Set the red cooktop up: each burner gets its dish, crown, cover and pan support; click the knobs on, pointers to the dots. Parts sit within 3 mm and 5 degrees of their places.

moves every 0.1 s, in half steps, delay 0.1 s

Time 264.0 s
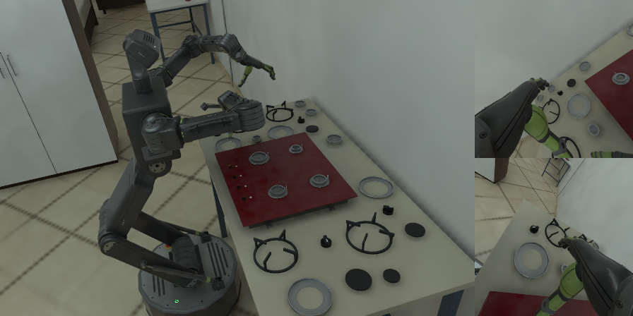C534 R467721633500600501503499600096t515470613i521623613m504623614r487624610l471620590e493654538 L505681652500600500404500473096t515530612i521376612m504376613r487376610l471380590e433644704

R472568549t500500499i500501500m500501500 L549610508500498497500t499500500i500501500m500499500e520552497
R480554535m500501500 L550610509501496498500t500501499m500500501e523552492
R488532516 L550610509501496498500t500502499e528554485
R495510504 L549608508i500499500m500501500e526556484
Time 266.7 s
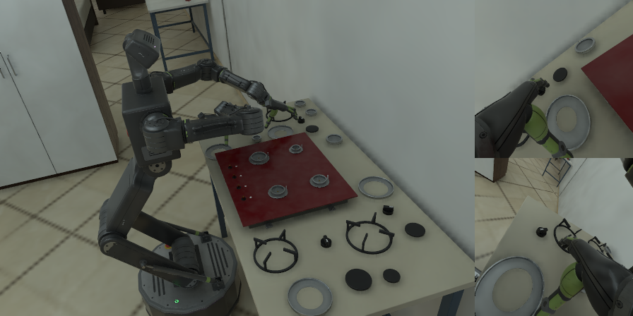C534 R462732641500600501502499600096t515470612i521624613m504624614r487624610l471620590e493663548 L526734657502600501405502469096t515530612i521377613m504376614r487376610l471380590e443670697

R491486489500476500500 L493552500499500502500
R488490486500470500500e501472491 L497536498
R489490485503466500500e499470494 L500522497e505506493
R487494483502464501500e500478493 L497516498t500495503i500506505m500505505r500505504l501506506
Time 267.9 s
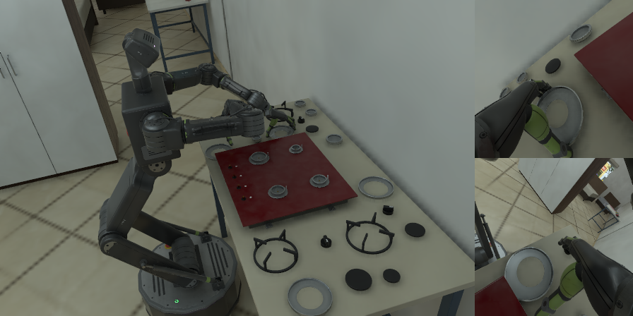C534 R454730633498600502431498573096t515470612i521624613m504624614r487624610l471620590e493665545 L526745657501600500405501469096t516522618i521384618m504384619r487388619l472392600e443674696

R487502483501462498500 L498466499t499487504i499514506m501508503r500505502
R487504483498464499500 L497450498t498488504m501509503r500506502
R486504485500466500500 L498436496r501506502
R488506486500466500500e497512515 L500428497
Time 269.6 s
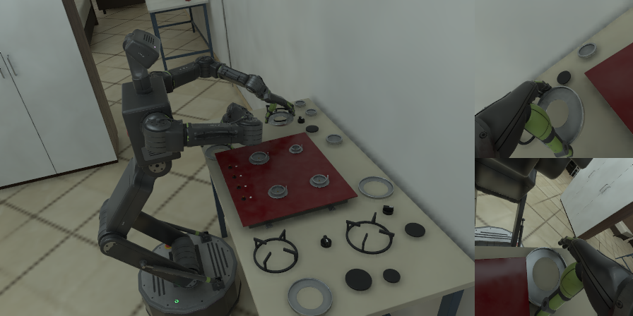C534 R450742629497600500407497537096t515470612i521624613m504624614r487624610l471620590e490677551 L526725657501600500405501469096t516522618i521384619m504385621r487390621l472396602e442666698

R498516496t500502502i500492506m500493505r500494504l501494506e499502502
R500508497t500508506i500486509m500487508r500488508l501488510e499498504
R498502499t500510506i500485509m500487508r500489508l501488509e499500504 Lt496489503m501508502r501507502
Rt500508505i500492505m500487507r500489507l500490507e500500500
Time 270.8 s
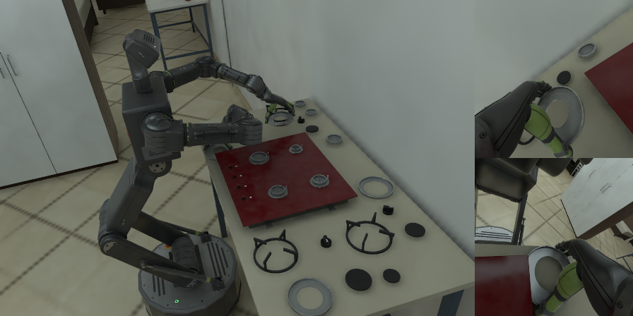C534 R450738628498600501407498537096t516480619i521608623m504612623r487608620l472603602e491673550 L526725657501600500405501469096t515522618i521385619m504385621r488390621l472396602e442666698

R522410476500512500500t500509503i500492503m500495502r501500500
R532410466500514500500t500500501i501501500m500497502r500498501e510448451
R523442475500510500500t500500502m500497502l500501500e506460467
Rt500499501e504484488 Le501496498
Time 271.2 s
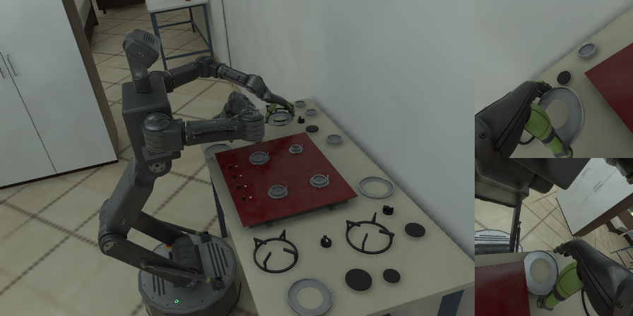C534 R457719623498600501411498546096t515485621i521602626m504606625r488606621l472604603e494663541 L526725657501600500405501469096t515522618i521385619m504385621r488390621l472396602e442665698

R498500499t500503502i500503499
Rt500501500
Rt500502501
hold
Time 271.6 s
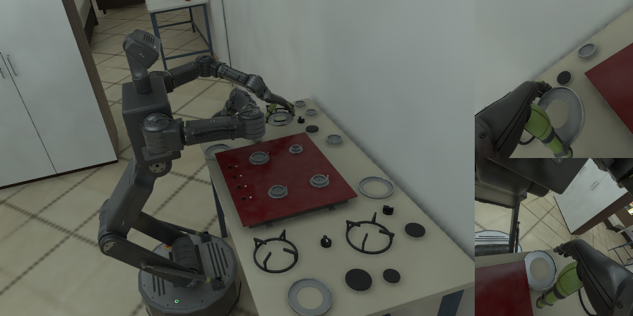C534 R457719623498600501411498546096t515487623i521603625m504605625r488606622l472603603e493663541 L526725657501600500405501469096t515522618i521385619m504385621r488390621l472396602e442665698

R496502499t500495497i500511494m500509495r500510495l500507495
R489512505500496500500t500486492i500520488m500519488r500519488l499517486
R483528510500494500500t500482490m500516490l499516487 Lt498490503r501507502
R476544517501490498500t498487492i500511491m500510493
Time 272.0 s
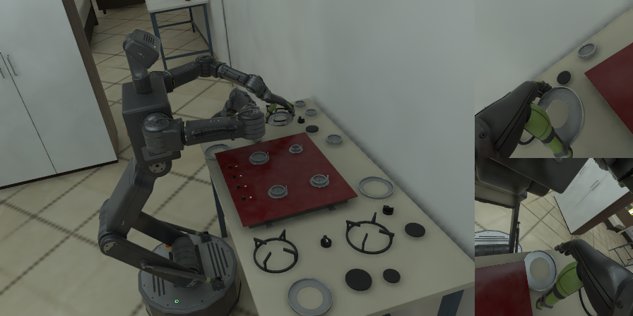C534 R455721624498600501410498544096t515479619i521617619m504618618r488619614l472612597e493665543 L526725657501600500405501469096t515522618i521385619m504385621r488390621l472396602e442665698

R472552519501490498500t500494496i500504496m500503498
R476546517500492500500i500501499l499503497
R483532510500494500500e494518523
R490516503e497504510
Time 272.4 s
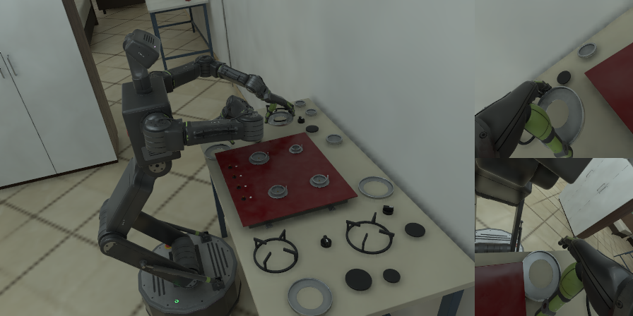C534 R450731628498600500408498538096t515470613i521623613m504624614r488625610l471619591e492671550 L526725657501600500405501469096t515522618i521385619m504385621r488390621l472396602e442665698

hold
hold
hold
hold
R500520497
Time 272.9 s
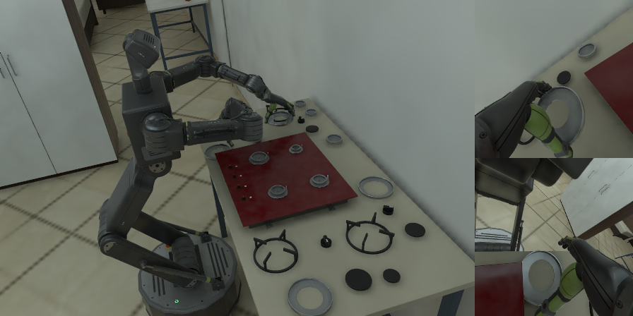C534 R450733628498600501407498538096t515470613i521623613m504624614r488625610l471620590e492671550 L526725657501600500405501469096t515522618i521385619m504385621r488390621l472396602e442665698

R498540496
R497544498
R498536499
R498524499
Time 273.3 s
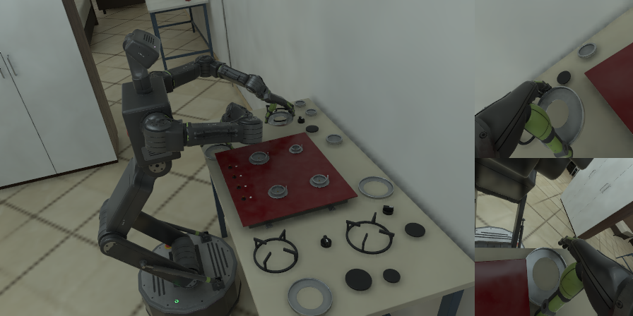C534 R450741628498600501407498538096t515470613i521623613m504624614r488625610l471620590e491676551 L526725657501600500405501469096t515522618i521385619m504385621r488390621l472396602e442665698

R498514499t500505503i500493505m500494505r500494504l501494506
R498508496t500511507i500487509m500488509r500488509l501488510 Lt498491502i498512504r501508502
R498504496t500512506i500487508m500488508l501488509
Rt500505504i500489507m500487507r500488507l500490507
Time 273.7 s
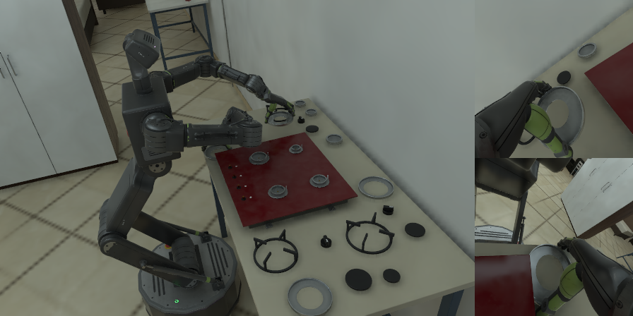C534 R449744628498600501407498538096t515475616i521616618m504618620r488617616l472611597e490678551 L526725657501600500405501469096t515523618i521385619m504386621r488391621l472396602e442665698

R500500497500498500500t501500499i500496501m500498499r500496502l500499501
R502502497t501501499
Rt500503500
R500492497t499508503i499493503m500497502r500496502l500497502
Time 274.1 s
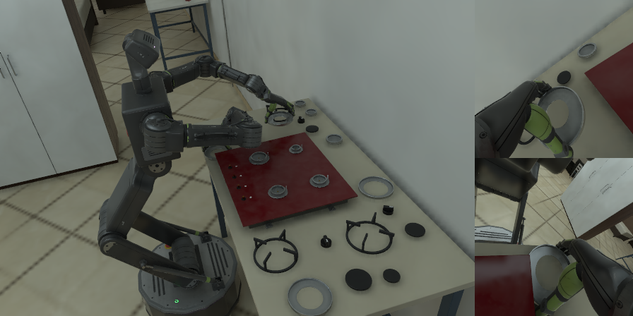C534 R449744628497600501407497537096t516475616i521615619m504616620r488611619l472608600e490678551 L526725657501600500405501469096t516523617i521385619m504386621r488391621l472396602e442665698

R498476496t499508503i499492504m500495503
R501454496500502500500i499491504m500494502r500499500e507468497
R506436492500504500500t498507502i500490504r500497501
R513420485500506500500t497507502i500489504
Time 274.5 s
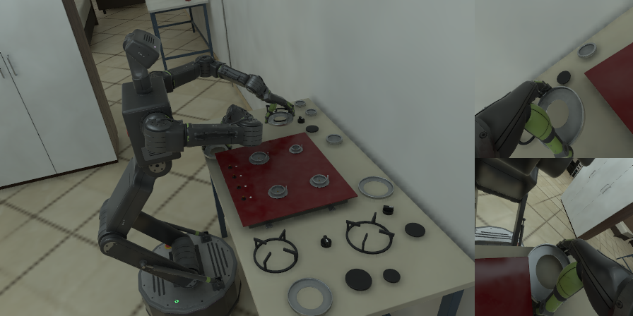C534 R450735628498600501408498538096t516478618i521616619m504615621r487611620l472605602e492672549 L526725657501600500405501469096t516523617i521385619m504386621r488391621l472396602e442665698

R522410476500510500500t497508503i500488505m501493502
R536406467500516500500t498509503i500493503m501491503r501495502l500499501e511442447
R545408458500518500500t501509503i500495502r501496501
R552416451500522500500t502511503i500492503m500493503r500498501
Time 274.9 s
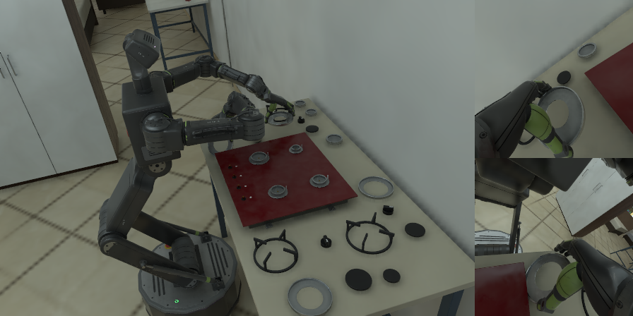C534 R457718623498600501411498546096t514487621i521603624m504608623r488607621l472604602e494661538 L526725657501600500405501469096t516523617i521385619m504386621r488391621l472396602e442665698

R556426449500524500500t501496500i500503500m500500502 Lt496491503i499511504m500506501
R537456465t500495500m500500501
Rt500495500l500501499
Rt500501501
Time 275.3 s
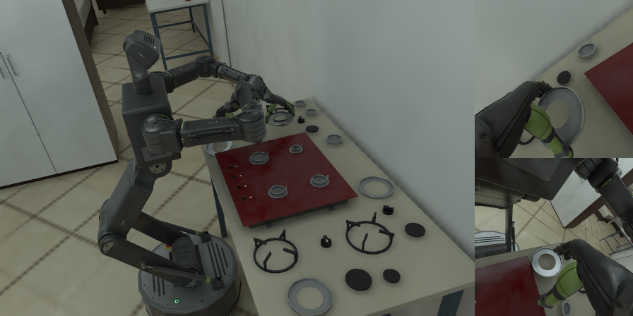C534 R466706614498600502418497557096t515487622i521605625m504606625r487606622l472603603e493656528 L526725657501600500405501469096t515523617i521386619m504386621r488391621l472396602e442665698

R497498500500500500500t500503501i500497501m500498501
Rt500498499i500499500m499500500
Rt500501501m500499500r500499500
Rt500500501i500502500m500501500r500500499
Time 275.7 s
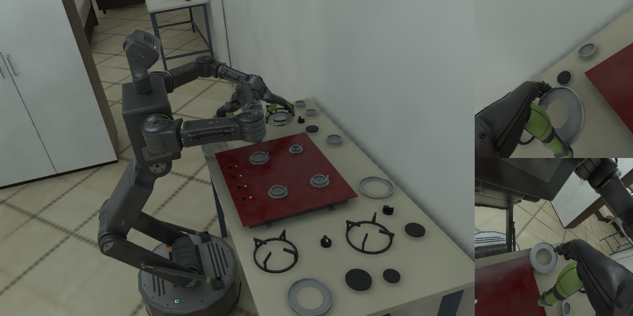C534 R466706614498600502418497557096t515488622i521603625m504605625r487606622l473600604e493656528 L526725657501600500405501469096t515523617i521386619m504386621r488391621l472396602e442665698

hold
Rr500501500
hold
hold
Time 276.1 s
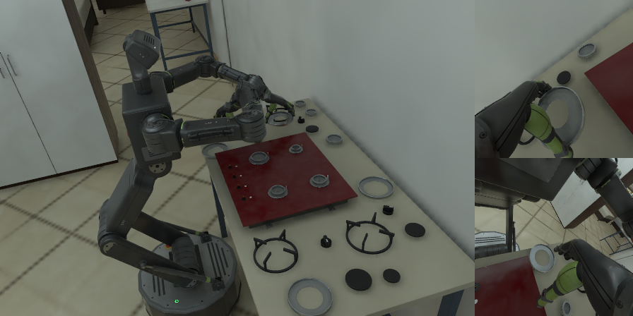C534 R466706614498600502418497557096t515489623i521603625m504606625r487606622l473600604e493656528 L526725657501600500405501469096t515523617i521386619m504386621r488391621l472396602e442665698

R491508506500502500500t500491496i500513493m500512494r500511494l499514490
R477522518500504500500t500482491i500520489m500518489r500518488l498519486
R460542533500506500500t501483490i500518489
R445562546498510499500t501489493i500514490m500508494l499509492
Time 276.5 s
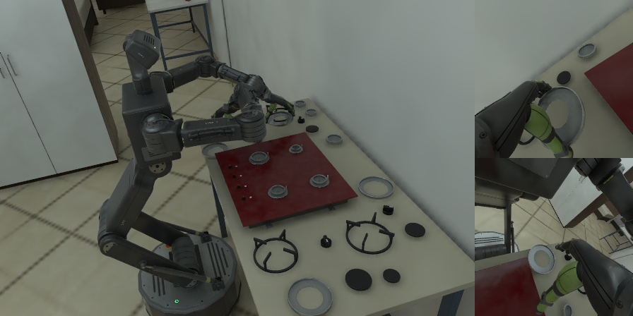C534 R461711618498600502419497559096t515474616i521619618m504621616r487622612l471617593e494659532 L526725657501600500405501469096t515523617i521386619m504386621r488391621l472396602e442665698

R438576552498512499500l500504496e500522562
R437580553501512498500t498499499i500501498m500501499e497524566 Le501500498
R447572543501510498500t499500499e494528557
R461558531e493528544
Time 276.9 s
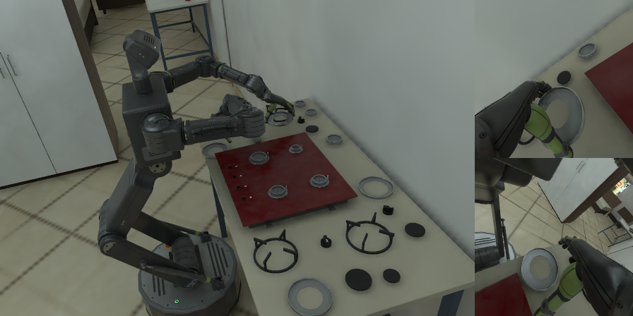C534 R449728630499600500424499565096t514470613i521624613m504624614r487624610l471620589e493664546 L526725657501600500405501469096t515523617i521386619m504386621r488391621l472396602e442665698

R477536518503504500500e493520530
R491516506e497510510
Re500502500
hold
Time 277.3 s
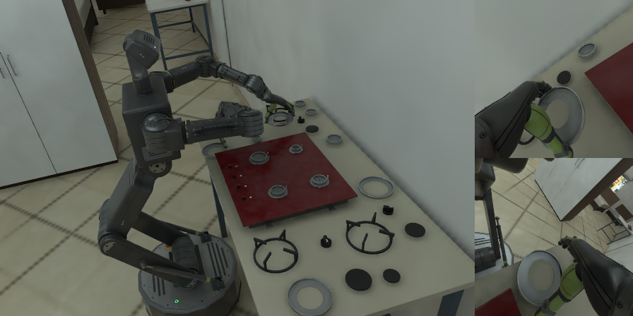C534 R446733632499600501426498567096t515470613i521623613m504624614r487624610l471620589e492666549 L526725657501600500405501469096t515523617i521386619m504386621r488391621l472396602e442665698

R500496497500500500500
hold
R498498499
Lt496491502i499510503m502506501
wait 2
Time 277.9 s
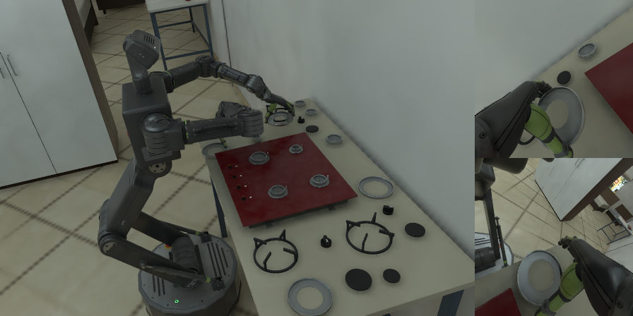C534 R446733632499600501426498567096t515470613i521623613m504624614r487624610l471620589e492666549 L526725657501600500405501469096t515523617i521386619m504386621r488391621l472396602e442665698

hold
hold
R495520497
R495542497
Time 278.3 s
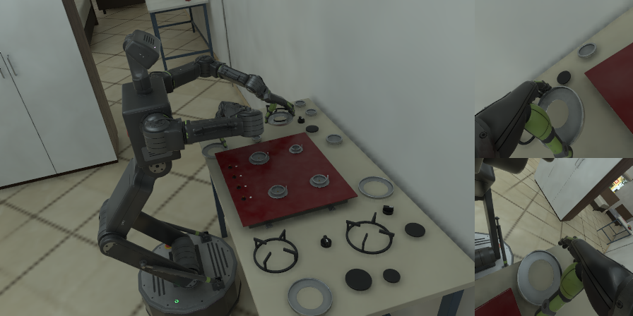C534 R446735632499600501426498567096t515470613i521623613m504624614r487624610l471620589e492667549 L526725657501600500405501469096t515523617i521385619m505386621r488391621l472396602e442665698

R495544497
R498534496
R500524497
R500516497500500500500t500504503i500493505m500494505r500495504l501494506
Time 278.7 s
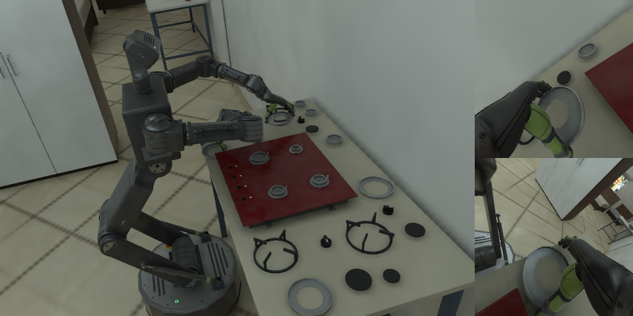C534 R446743632499600501426498567096t515470613i521623613m504624614r487624610l471620589e492672550 L526725657501600500405501469096t515523617i521385619m505386621r488391621l472396602e442665698

R498508499t500511507i500487509m500488509r500489508l501489510
Rt500511507i500487508m500487508r500489508l501488510
Rt500503502i500491506m500486507r500488507l500489508
Rt501499498i500496501m500498499r500495503l500497502
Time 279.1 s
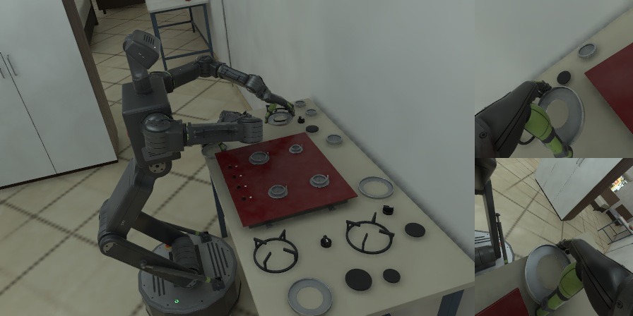C534 R445743633498600502425497567096t515475617i521616619m504617621r487612618l472607600e491673550 L526725657501600500405501469096t515523617i521385619m505386621r488391621l472396602e442665698

Rt501502499i500495501
R502504494t500505502i500495502m500498500r500499501l500501500
R501492496t499509504i500493503m500495502r500496502l500497502 Lm500506502r501508502
R501478496i499491504m500494503r500498501e503480500
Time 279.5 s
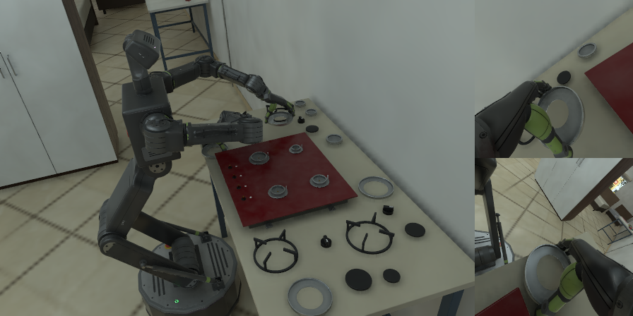C534 R446743632498600501425498567096t516476617i521615619m504615620r487610620l472606601e491673550 L526725657501600500405501469096t515523617i521385619m504386621r488391621l472396602e442665698

R502456494t499507503i499490504r500497501e506468492
R506438492500502500500t498507502i499489504r501496501e507464483
R517422483500506500500t497508503e509456467
R528414471500510500500t497509503i499488505m500495501e509448453
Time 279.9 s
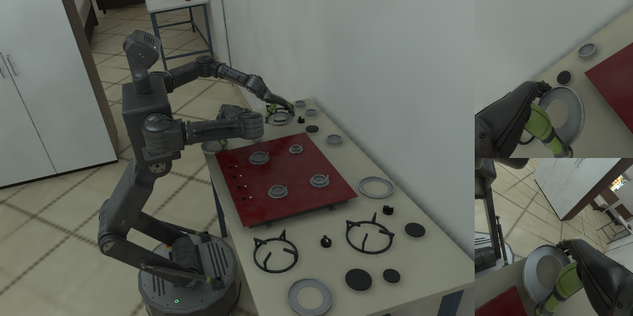C534 R448731630498600501427498568096t516478617i521615619m504615621r487610620l472602603e493665546 L526725657501600500405501469096t515522617i521385619m504386621r488391621l472396602e442665698

R546416457500514500500t498511504e508450434 Le503500500
R557424447500518500500e503460421
R566436439500520500500t498512504i499486505m500494502r501495501e497470407
R574448435500520500500t498513504e492478408
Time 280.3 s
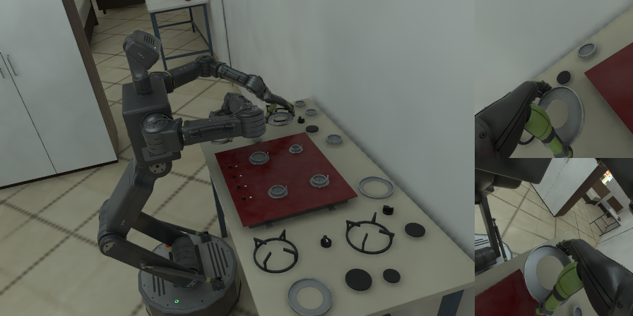C534 R460715620499600502436498577096t516478618i521615620m504615621r487610620l472602603e493656529 L526725657501600500405501469096t515522617i521385619m504386621r488391621l472396602e442665698

R578462433499522502500t498514504i499485505m501493502e487488412
R579470431500524500500e481492413
R581480428500524500500e477500415
R581484428500524500500e475500425
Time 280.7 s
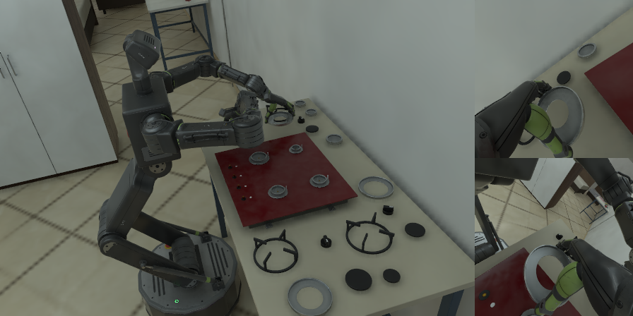C534 R478709605499600502450497587096t516478618i521615620m504615621r487610620l472602603e489654509 L526725657501600500405501469096t515522617i521385619m504386621r488391621l472396602e442665698

R583490429498524499500
R583494429498524499500t497514504m501494501
R583498429500524500500
R581500428500524500500
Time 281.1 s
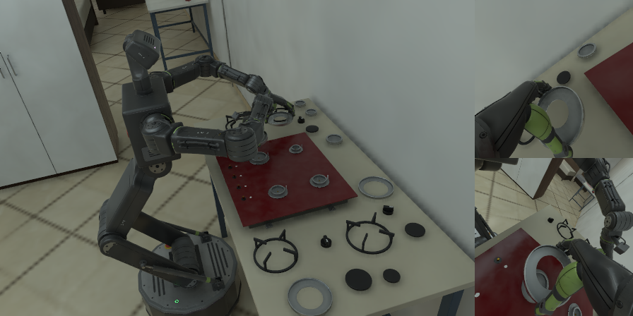C534 R496708589499600502467498594096t515478618i521615620m505615621r487610620l472603603e483656495 L526725657501600500405501469096t515522617i521385619m504386621r488391621l472396602e442665698

R582502431498524499500e476502461
R582506431498524499500
R582508431498524499500
R582512431500524500500
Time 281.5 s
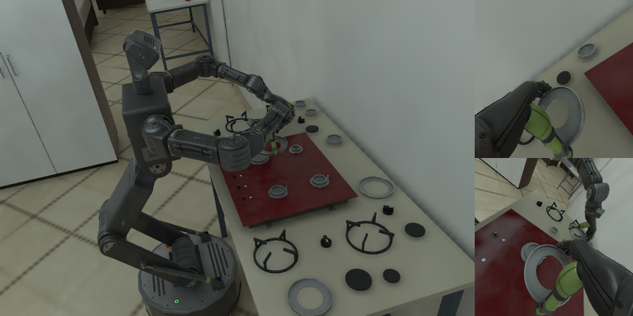C534 R515710574499600502485498599096t515478618i521615620m505615621r487610620l472603603e479657488 L526725657501600500405501469096t515522617i521385619m504386621r488391621l472396602e442665698

R582514431500524500500
R582516431498524499500t496514504r501494502e496506495
R582518431500524497500e502502501
R580520432500524497500
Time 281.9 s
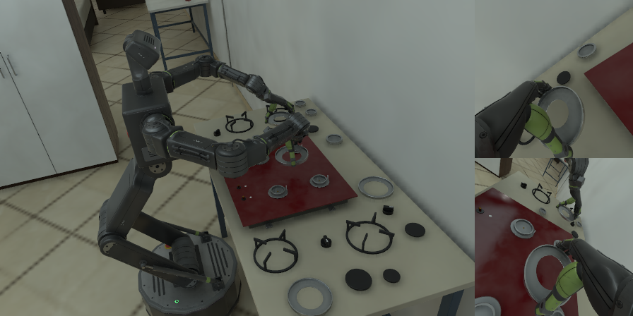C534 R533713559500600502503498600096t514478618i521615620m505615621r487610620l472603603e477659486 L526725657501600500405501469096t515522617i521385619m504386621r488391621l472396602e442664698

R575524436498522499500
R569524441498520499500
R555524454498516499500t498513504r501493502
R538522468498512499500
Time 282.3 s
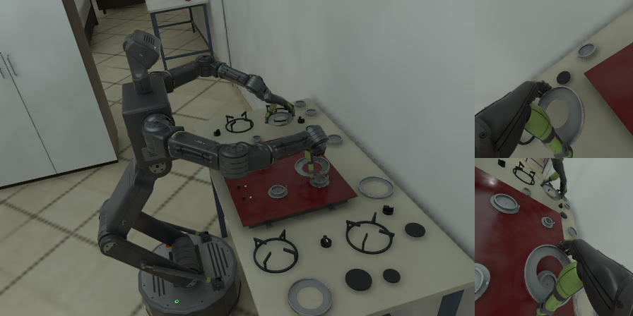C534 R548720546500600502518498598096t514478618i521615620m505615621r487610620l472603603e479663489 L526725657501600500405501469096t515522617i521385619m504386621r488391621l472396602e442664698

R519512484
hold
R496496502501500498500
hold
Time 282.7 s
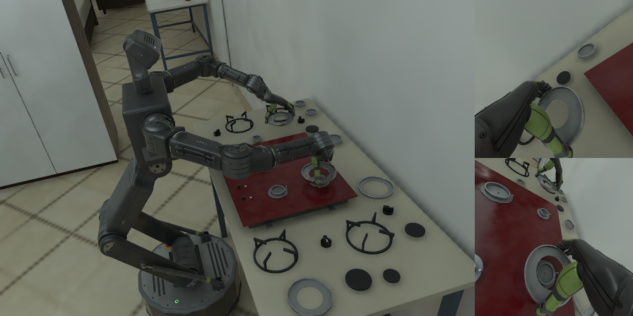C534 R551722544500600502520498598096t514477618i521615620m505615621r488610620l472603603e480664490 L526725657501600500405501469096t515522617i521385619m504386621r488391621l472396602e442664698

hold
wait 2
Rt499513504i498487505m500495501r501492502
R497496505
hold
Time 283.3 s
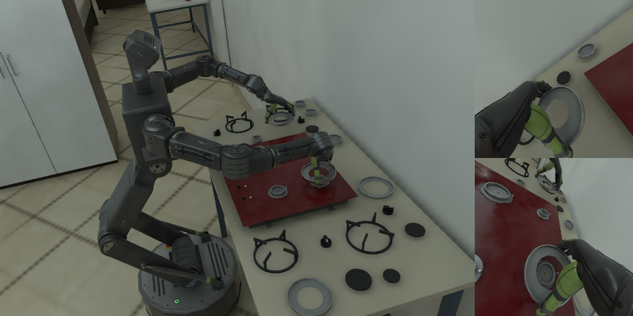C534 R551722544500600502520498598096t515477618i521615620m504615621r487610620l472603603e480664490 L526725657501600500405501469096t515522617i521385619m504386621r488391621l472396602e442664698

hold
hold
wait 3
R500510503500500503500
R505526503501500506500t497513504m501496501
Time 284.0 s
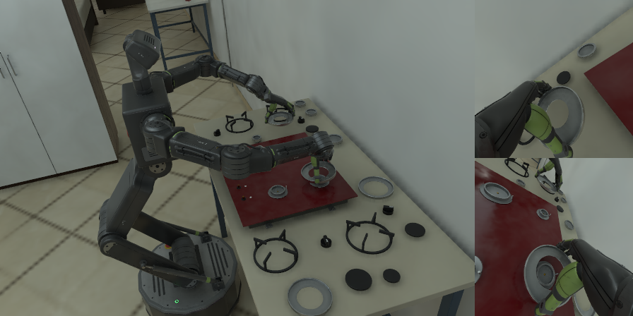C534 R551722544500600502520498598096t515477618i521615620m504615621r487610620l472603603e480665490 L526725657501600500405501469096t515522617i521385619m504386621r488391621l472396602e442664698

R503532502501500506500 Lt497491503i498511504
R502528501
R497522500
R497520500
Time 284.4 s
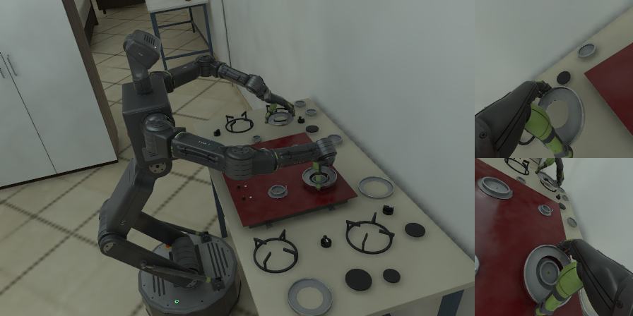C534 R552729544497600503520498598096t515477618i521615620m504615621r487610620l472603603e482668493 L526725657501600500405501469096t515523617i521386619m504386621r487391621l472396602e442664698

R497516500
R497512500
Rt496513503
hold
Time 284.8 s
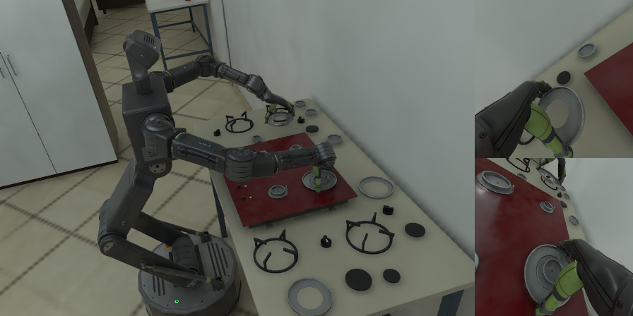C534 R552732544497600503520498598096t515478618i521615620m504615621r487610620l472603603e482670494 L526725657501600500405501469096t515523617i521386619m504386621r487391621l472396602e442664698

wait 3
Rt498506503i499493503m501498501r501496501l500501500
R498496503t500499500i500499500m500499500r500499500
R498488503t500498498i500502498m500502498r500502499l500501499e505492503
R498480503t504497498i500505497m500505497r500505497l500503498e503486502
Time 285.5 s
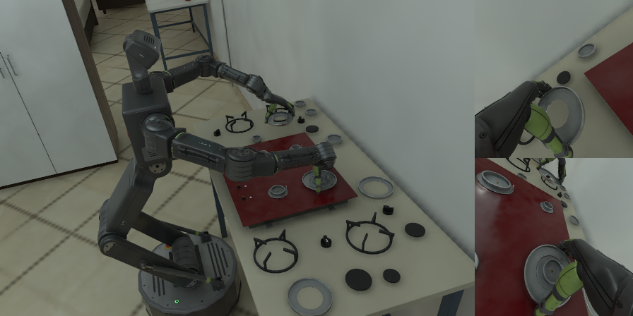C534 R552732544497600502520498598096t516475617i521616619m504615621r487610620l472603603e482669494 L526725657501600500405501469096t515523617i521386619m504386621r487391621l472396602e442665698

R501470513t501494495i500512490m500511492r500511492l500514490
R506466526500500497500t499495496i500505496m500504497r500509494l500511492
R508476537499500494500t497496496i500504495m500504496r500509493l499511491
R506486539497500493500t498499499i500500499
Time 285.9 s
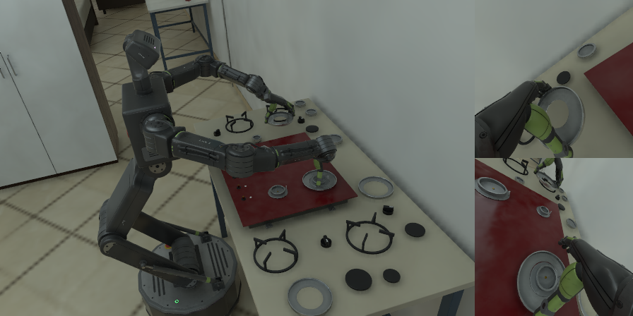C534 R553726549499600502520498598096t516470612i521623613m504623615r487621612l472615595e483666495 L526725657501600500405501469096t515523617i521386619m504386621r487391621l472396602e442664698

R504494525l499505495
Ri500500501l500503497
hold
Ri500499501
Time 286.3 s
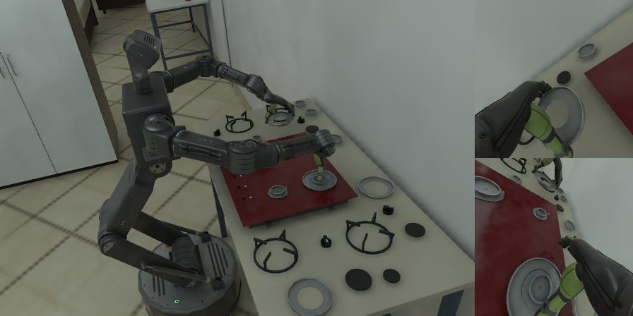C534 R554726552500600501520499598096t515470612i521624613m504624614r487624610l471620590e484666497 L526725657501600500405501469096t515523617i521386619m504386621r487391621l472396602e442664698

Rm500499500
hold
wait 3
B502498500
B509491500
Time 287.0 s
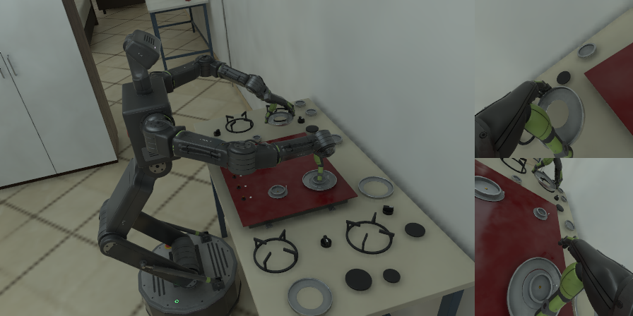C534 R554726552501600501520498598096t515470612i521623613m504624614r487624610l471620589e485666497 L526725657501600500405501469096t515523617i521386619m504386621r487391621l472396602e443664698

B519481500
B529471500
B537464499
B542459499
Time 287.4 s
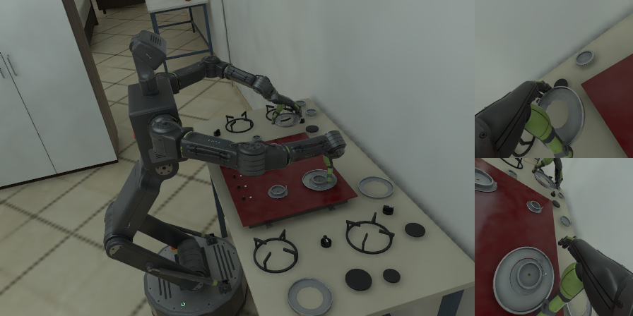C534 R568726544501600501520499598096t515470612i521623613m504624614r487624610l471620589e498666489 L539725649501600500405501469096t515523617i521386619m504386621r487391621l472396602e457665689

B544457499
B543458500
B539461500
R492494501 B533467500
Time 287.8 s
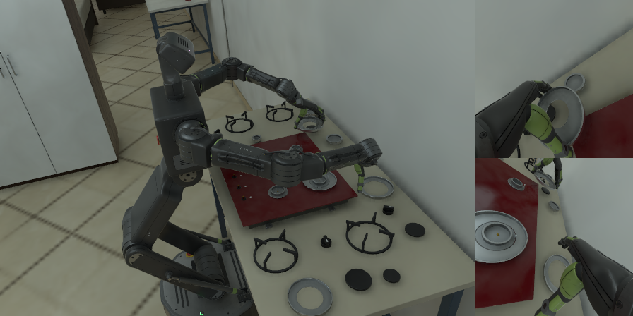C534 R591726530500600502520498598096t515470612i521623613m504624614r487624610l471620589e520666475 L563725635501600500405501469096t515523617i521386619m504386621r487391621l472396602e479664677

B526475499
B517484499
hold
hold
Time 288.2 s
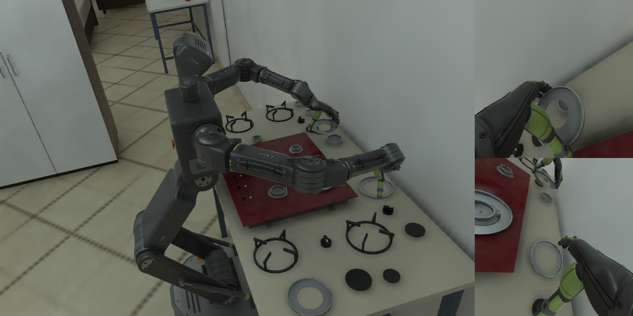C534 R601726524500600502521498598096t515470612i521623613m504624614r487624610l471620589e529666469 L573725629501600500405501469096t515523617i521386619m504386621r487391621l472396602e488664672

hold
hold
hold
hold
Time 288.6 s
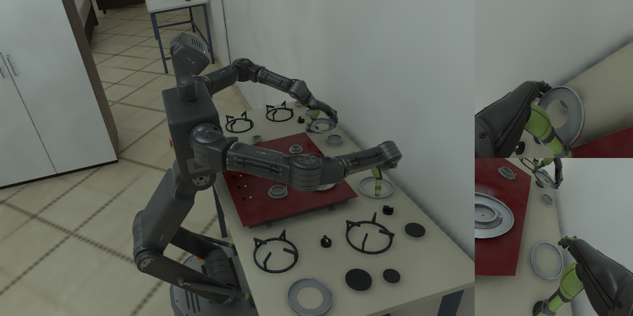C534 R599726525501600501521499598096t515470612i521623613m504624614r487624610l471620589e529666470 L571725630501600500405501470096t515523617i521386619m504386621r487391621l472396602e488664671

hold
hold
Lt496491502i500510504m500505500
hold
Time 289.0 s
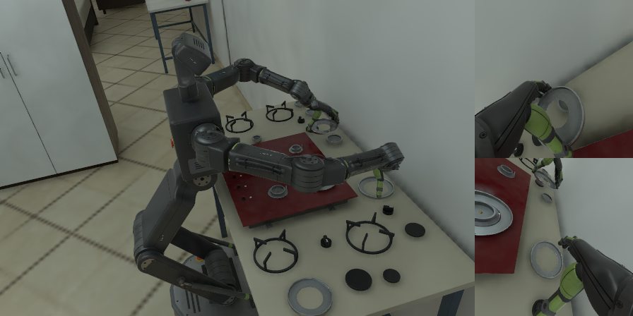C534 R599726525500600502521498598096t515470612i521623613m504624614r487624610l471620589e529666469 L572725629501600500405501470096t515523617i521385619m504386621r487391621l472396602e488664671

R498498503 L496496499
R504502515 L484492488
R508508533 L467486474
R513516551 L445480456
